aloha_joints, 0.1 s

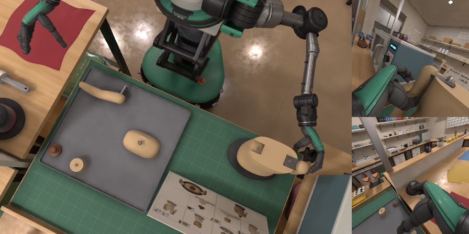R joints 132 85 -81 129 70 -84 114, 500 -296 359, 60 43 -67, 57 -82 -1, 96, tips 15 -12 123, 21 106 124, 4 106 125, -13 107 122, -28 104 102. L joints 138 130 -120 117 21 -26 113, 467 609 182, 92 -12 -37, -23 -94 -24, 47, tips 15 -15 124, 24 -77 126, 7 -77 125, -10 -40 66, -22 -39 59. Torso joints 178. Base. Camera 683 234 1187, -18 -8 -98, -42 91 0
[2.406, 2.272, -2.094, 2.037, 0.375, -0.454, 1.972, 0.49, 0.015, -0.015, 0.124, 0.024, -0.077, 0.126, 0.007, -0.077, 0.125, -0.010, -0.040, 0.066, -0.022, -0.039, 0.059, 2.298, 1.476, -1.412, 2.255, 1.229, -1.468, 1.991, 1.00, 0.015, -0.012, 0.123, 0.021, 0.106, 0.124, 0.004, 0.106, 0.125, -0.013, 0.107, 0.122, -0.028, 0.104, 0.102, 0.178, 0.000, 0.000, 0.000]

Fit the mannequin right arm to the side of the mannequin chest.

[2.236, 2.306, -1.882, 2.104, 0.547, -0.491, 1.911, 0.48, 0.016, -0.016, 0.124, 0.024, -0.077, 0.126, 0.007, -0.077, 0.125, -0.010, -0.040, 0.066, -0.022, -0.039, 0.059, 2.297, 1.475, -1.413, 2.254, 1.228, -1.467, 1.991, 1.00, 0.015, -0.012, 0.123, 0.021, 0.106, 0.124, 0.004, 0.106, 0.125, -0.013, 0.107, 0.122, -0.028, 0.104, 0.102, 0.178, 0.000, 0.000, 0.000]
